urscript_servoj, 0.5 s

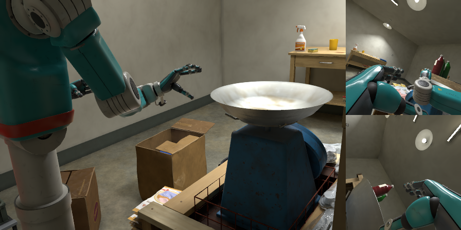R joints 30 -2 -45 57 -92 -93 71, 406 -132 1077, 37 -90 -21, 49 0 87, 63, tips 10 -8 81, 14 69 82, 3 70 83, -8 70 80, -19 69 68. L joints -22 53 -20 107 7 40 102, 241 117 1073, 11 -99 -3, -94 -9 -33, 63, tips 10 8 81, 14 -69 82, 3 -70 83, -8 -70 80, -19 -69 68. Torso joints 528. Camera -262 -647 1258, 71 64 -30, 65 -75 -6
servoj([0.5304, -0.0412, -0.7862, 0.9925, -1.6034, -1.6194, 1.2439]) # right
rq_move(0) # right
set_thumb([0.010, -0.008, 0.081]) # right
set_index([0.014, 0.069, 0.082]) # right
set_middle([0.003, 0.070, 0.083]) # right
set_ring([-0.008, 0.070, 0.080]) # right
set_little([-0.019, 0.069, 0.068]) # right
servoj([-0.3854, 0.9234, -0.3439, 1.8762, 0.1150, 0.7050, 1.7769]) # left
rq_move(0) # left
set_thumb([0.010, 0.008, 0.081]) # left
set_index([0.014, -0.069, 0.082]) # left
set_middle([0.003, -0.070, 0.083]) # left
set_ring([-0.008, -0.070, 0.080]) # left
set_little([-0.019, -0.069, 0.068]) # left
set_torso([0.528])

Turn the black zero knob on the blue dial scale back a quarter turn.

servoj([0.5249, -0.0352, -0.7783, 1.0354, -1.6160, -1.6157, 1.2179]) # right
servoj([-0.3808, 0.9574, -0.3660, 1.8957, 0.1766, 0.7062, 1.7216]) # left
set_torso([0.478])
